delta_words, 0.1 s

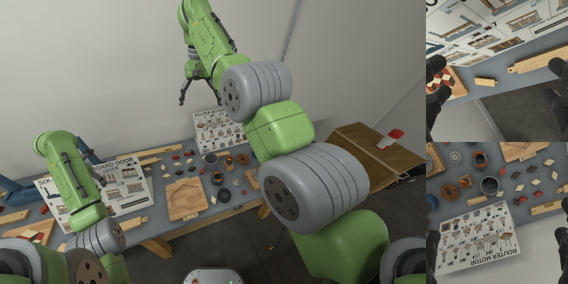R -48 290 520, 0 100 0, -100 0 0, 126, tips 18 -74 147, 18 74 147, -18 74 147, -18 -74 147. L -520 549 299, -26 97 1, 95 26 -15, 103, tips 18 60 147, 18 -59 147, -18 -59 147, -18 59 147. Base. Head 0 45. Camera 834, 0 71 71, 100 0 0

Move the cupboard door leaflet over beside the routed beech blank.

R left 2 tipaway 0 L left 16 up 27 away 32 tipnear 7 cw 13 tipleft 1 close 14t500495500i500511500m500511500r500489500 B500500500
